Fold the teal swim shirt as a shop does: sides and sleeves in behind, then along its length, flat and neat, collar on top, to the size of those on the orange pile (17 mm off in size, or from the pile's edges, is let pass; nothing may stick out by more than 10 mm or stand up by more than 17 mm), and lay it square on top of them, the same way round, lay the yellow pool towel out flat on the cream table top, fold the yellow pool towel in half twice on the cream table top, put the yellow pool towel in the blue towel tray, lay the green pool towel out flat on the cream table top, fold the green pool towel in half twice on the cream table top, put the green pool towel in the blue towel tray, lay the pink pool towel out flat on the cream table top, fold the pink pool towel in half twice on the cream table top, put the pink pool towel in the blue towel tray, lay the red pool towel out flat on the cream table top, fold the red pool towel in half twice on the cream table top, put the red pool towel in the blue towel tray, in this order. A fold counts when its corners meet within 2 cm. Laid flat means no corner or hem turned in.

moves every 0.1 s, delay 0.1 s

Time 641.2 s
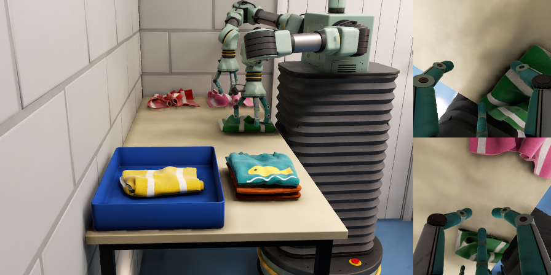C518 R521598721500600500598500482043t500471646i525514647m474515647e541514783 L541610639501599483410509542116t500566647i557467647m443467647e539533581

hold
L501501501
L501503503
L501505505
L501505507
L500505508
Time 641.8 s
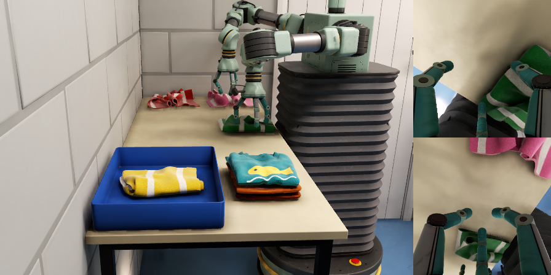C518 R521598721500600500598500483043t500471646i525514647m474515647e541514783 L541610640501599483410509542116t500566647i557467647m443467647e538533582

L500505510
L500505512
L500504514
L500503515
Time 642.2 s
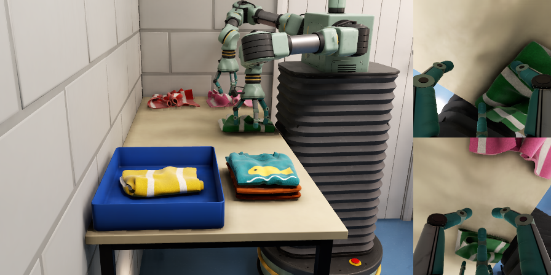C518 R521598721500600500598500483043t500471646i525514647m474515647e541514783 L541612643501599483410509542116t500566647i557467647m443467647e537535586

L500502517
L499502518
L499501518
L499501519
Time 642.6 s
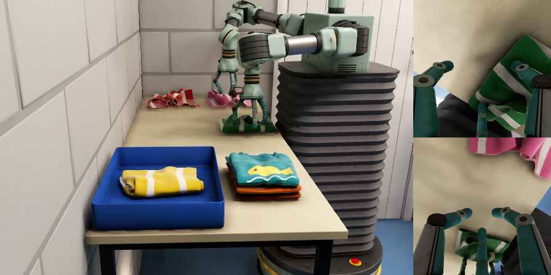C518 R521598721500600500598500483043t500471646i525514647m474515647e541514783 L541614648501599483410509542116t500566647i557467647m443467647e535537591

L499500519
L499500520
L499500520
L499500520
